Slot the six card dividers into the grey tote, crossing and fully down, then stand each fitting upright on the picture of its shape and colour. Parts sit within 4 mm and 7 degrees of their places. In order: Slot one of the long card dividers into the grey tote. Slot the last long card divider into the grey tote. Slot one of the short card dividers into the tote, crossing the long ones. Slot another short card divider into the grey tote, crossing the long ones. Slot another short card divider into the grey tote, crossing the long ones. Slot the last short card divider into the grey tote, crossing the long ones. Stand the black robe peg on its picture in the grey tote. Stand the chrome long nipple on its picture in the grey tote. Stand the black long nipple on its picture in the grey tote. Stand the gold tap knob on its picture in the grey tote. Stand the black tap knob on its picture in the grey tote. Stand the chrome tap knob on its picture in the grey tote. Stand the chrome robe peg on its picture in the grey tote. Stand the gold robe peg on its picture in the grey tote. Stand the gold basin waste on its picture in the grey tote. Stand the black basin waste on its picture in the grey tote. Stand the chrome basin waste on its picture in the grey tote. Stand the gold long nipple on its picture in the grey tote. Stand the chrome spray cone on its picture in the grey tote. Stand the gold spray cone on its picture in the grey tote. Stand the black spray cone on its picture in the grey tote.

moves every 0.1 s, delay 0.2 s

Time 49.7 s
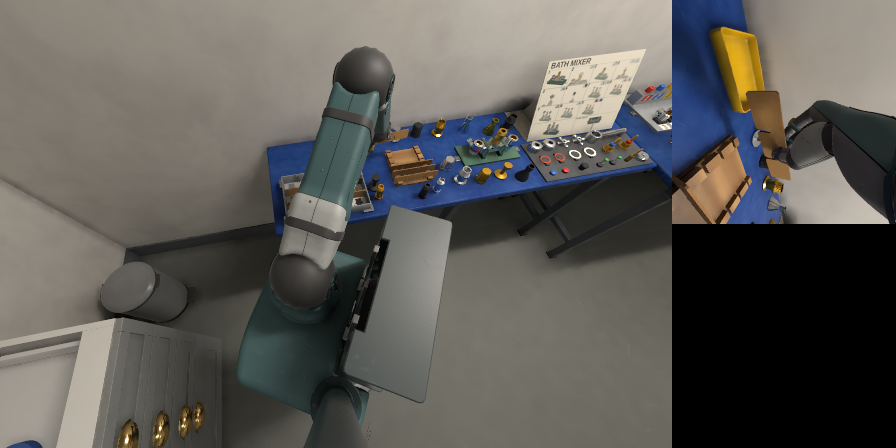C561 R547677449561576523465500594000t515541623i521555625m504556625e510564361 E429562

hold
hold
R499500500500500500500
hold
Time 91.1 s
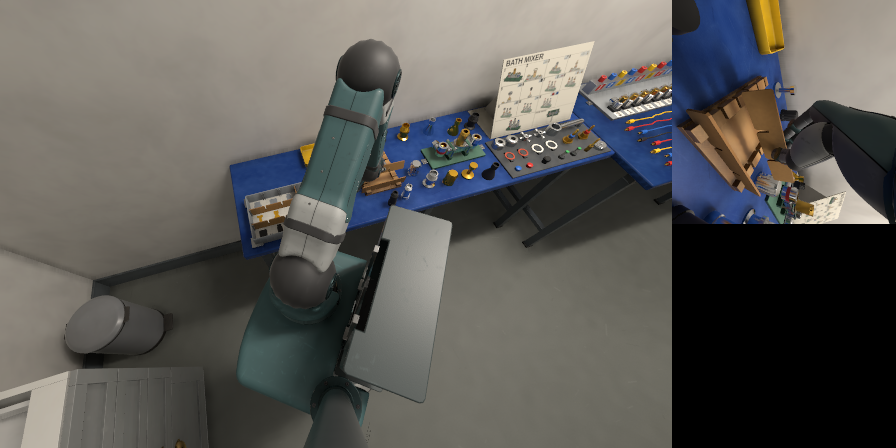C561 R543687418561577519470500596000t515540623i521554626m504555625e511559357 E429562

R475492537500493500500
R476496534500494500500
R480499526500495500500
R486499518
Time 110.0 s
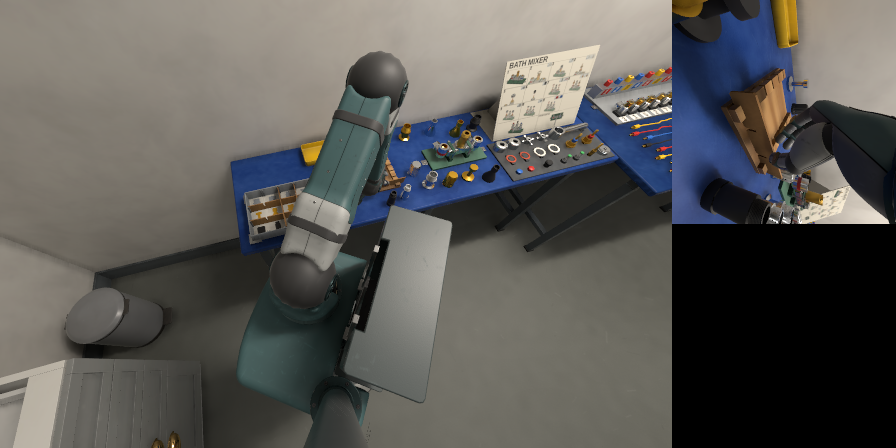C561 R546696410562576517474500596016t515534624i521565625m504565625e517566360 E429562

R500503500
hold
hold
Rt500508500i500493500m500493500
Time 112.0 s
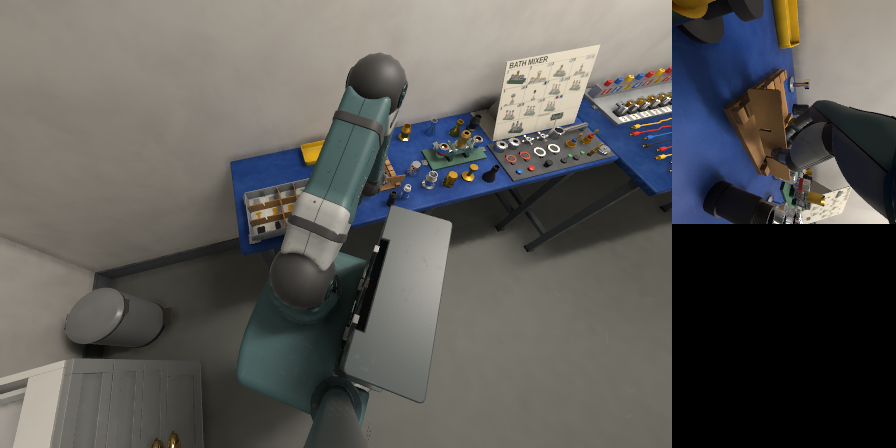C561 R545694410562576517474500596000t516541623i521555625m504555625e516566360 E429562

R484470520500495500500
R477477528500493500500
R472485533500492500500
R469491537500492500500
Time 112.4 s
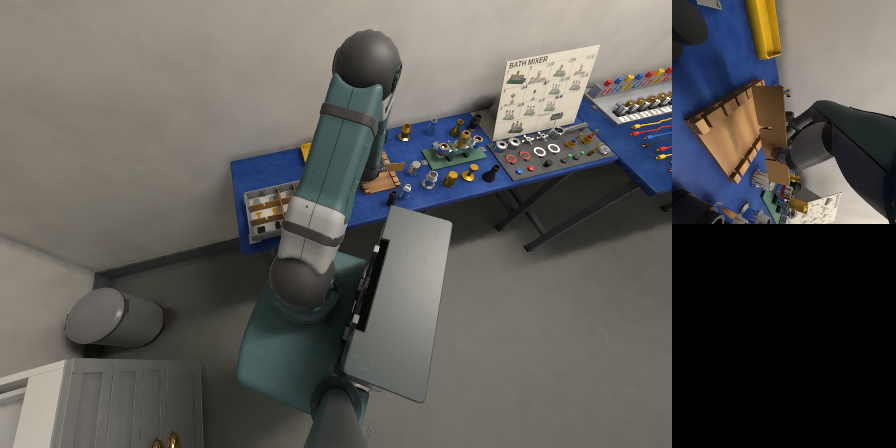C561 R541681416561576520469500595000t516541623i522555625m504555625e511556354 E429562

R467495539500492500500
R466498540500492500500
R466500541500492500500
R466500540500492500500
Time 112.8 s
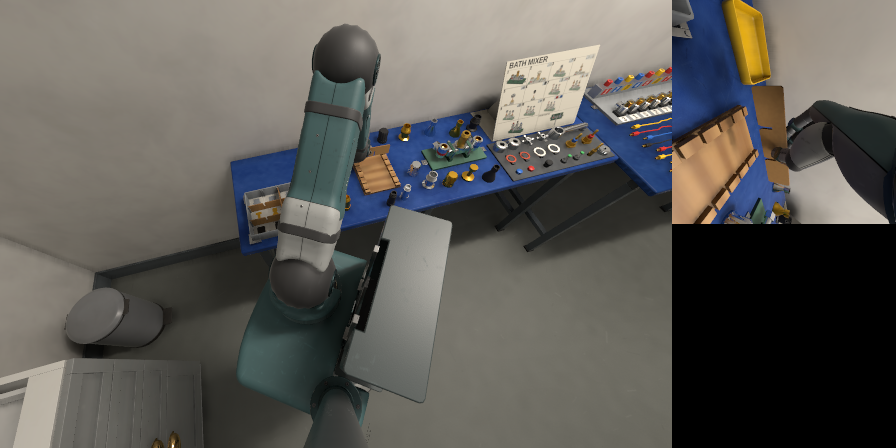C561 R530678430559576526459500591000t516541623i522555625m504555625e503555356 E429562

R465500539500493500500
R467500536500493500500
R471500533500494500500
R478500525501496500500
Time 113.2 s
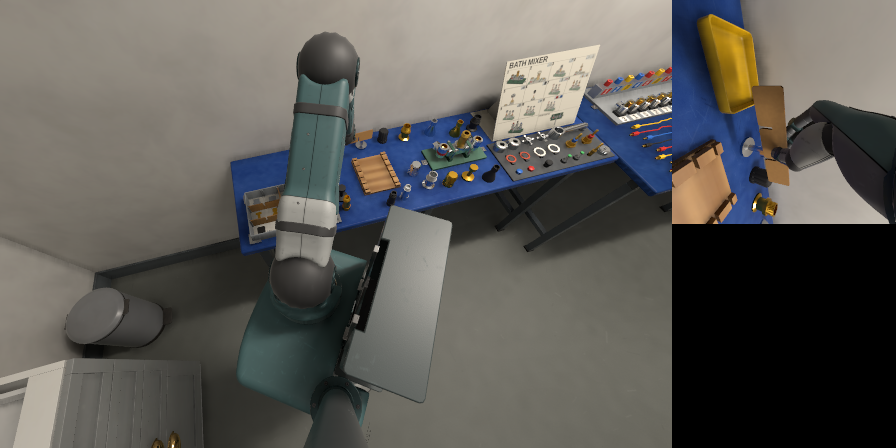C561 R516678448555577533449500586000t516541623i522555625m504555625e497560362 E429562

R485500516501498501500
R491499508
R496499503500499500500
hold
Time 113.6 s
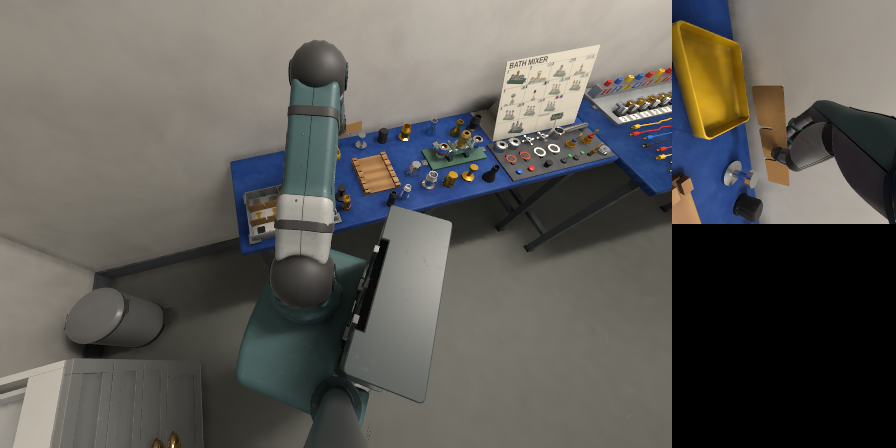C561 R507678459553577536444500583000t516541623i522555625m504555625e493564365 E429562

hold
R500500499
B496500504
B490500511
B483500519
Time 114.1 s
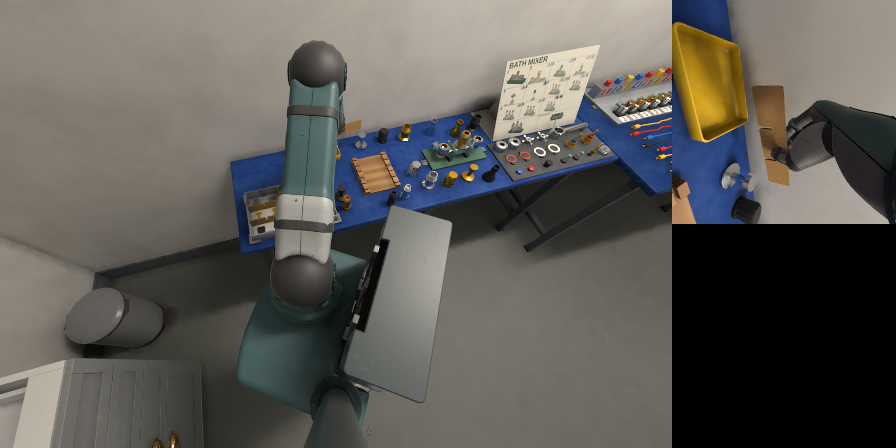C561 R506678460553577537443500582000t516541623i522555625m504555625e492565365 E429562

B476499526
R499500500 B469499534
B462499540
B456498546
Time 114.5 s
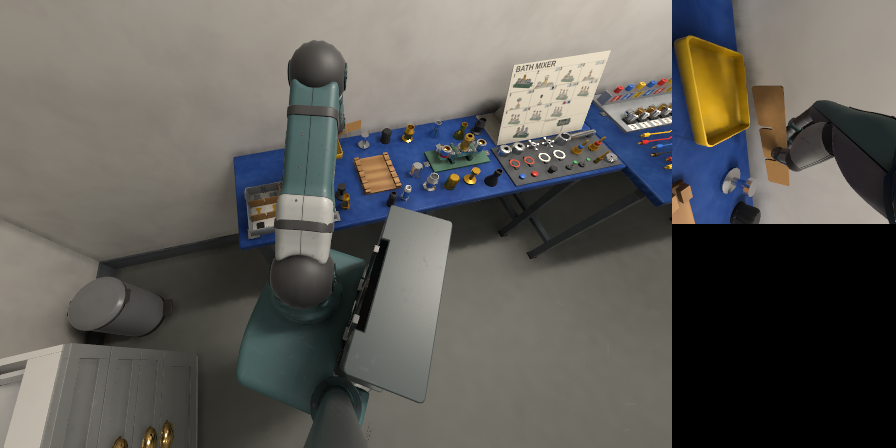C561 R506678459553577537443500582000t516541623i522555625m504555625e492565365 E429562

B450498555
B446497560
R499500500 B441497566
B437496571
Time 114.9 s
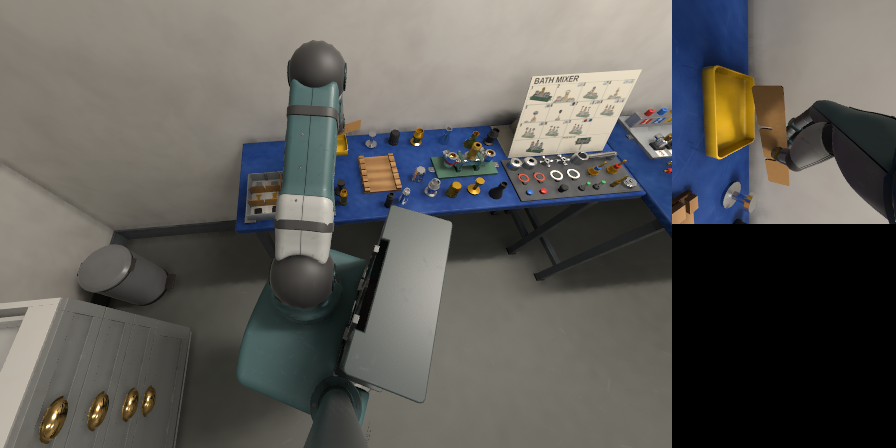C561 R506678460553577537443500582000t516541623i522555625m504555625e492565366 E429562

B434496574
B431495578
B429495580
B427494582
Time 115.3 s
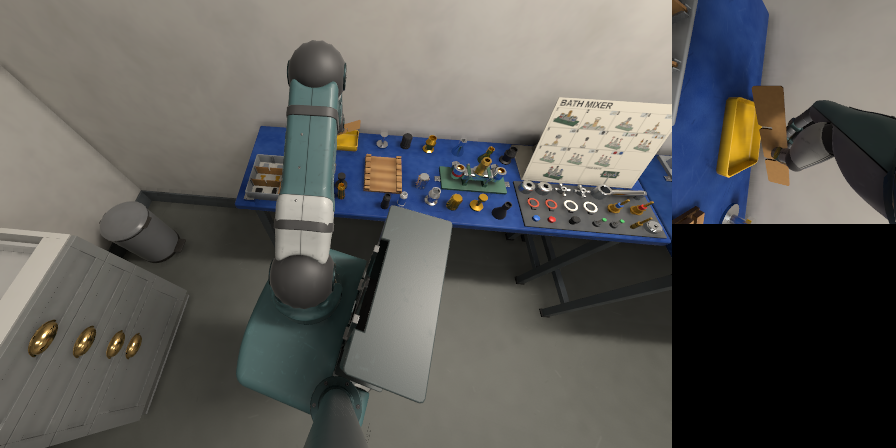C561 R506678460553577537443500582000t516541623i522555625m504555625e492565366 E429562

R500500500 B426494582
B426494581
B427494580
B429494580
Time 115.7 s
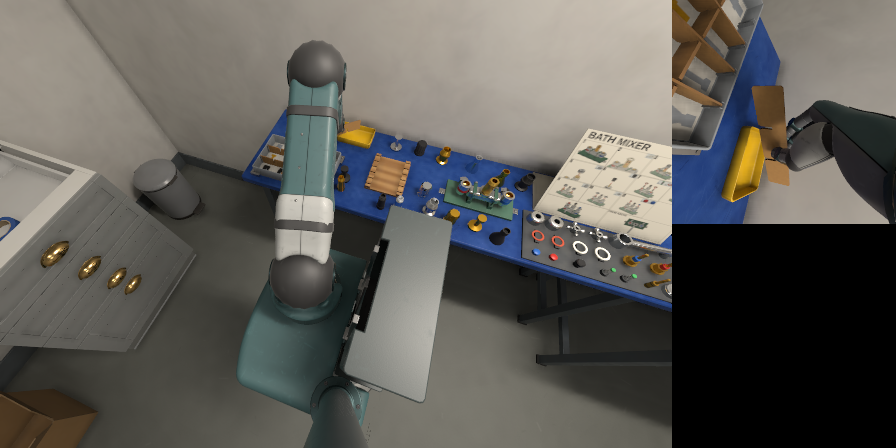C561 R506678460553577537443500582000t516541623i522555625m504555625e492565366 E429562

B431494577
B433495572
B436495569
B441496565
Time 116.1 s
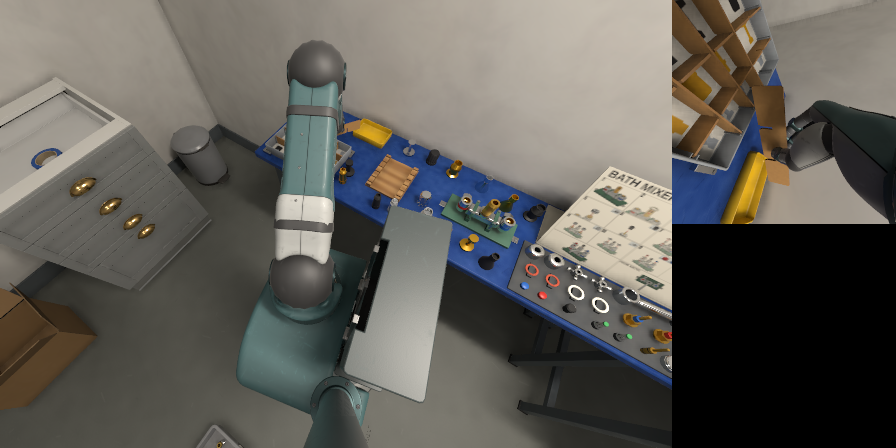C561 R506678460553577537443500582000t516541623i522555625m504555625e492565366 E429562

B446496559
B451497552
R500500501 B457497547
R501500500 B463498539
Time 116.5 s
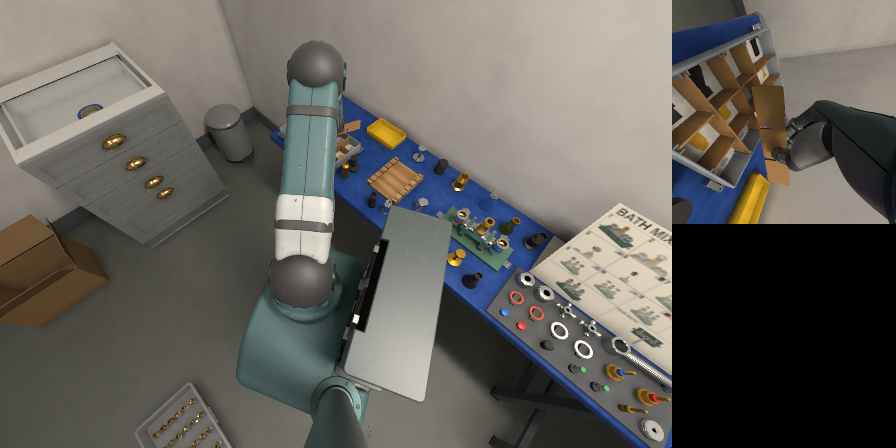C561 R506678460553577537443500582000t516541623i522555625m504555625e492565366 E429562

B469498531
B476499523
R500500500 B483499515
R501500501 B490499508
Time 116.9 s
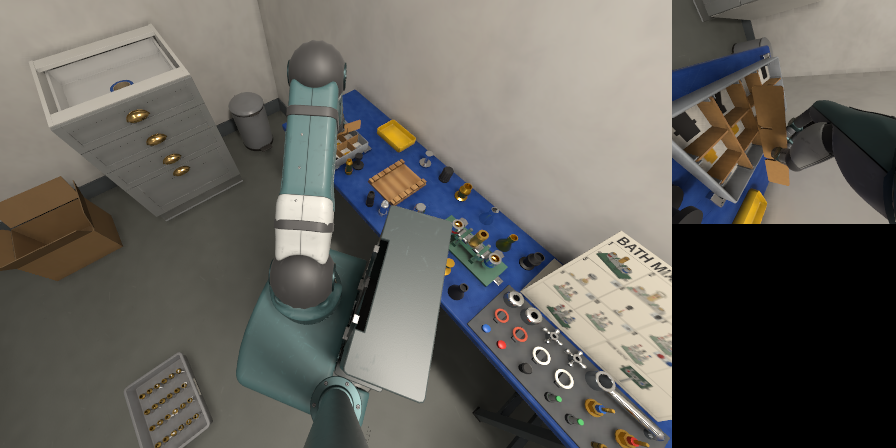C561 R506678460553577537443500582000t516541623i522555625m504555625e492565365 E429562

hold
R500500500
hold
hold
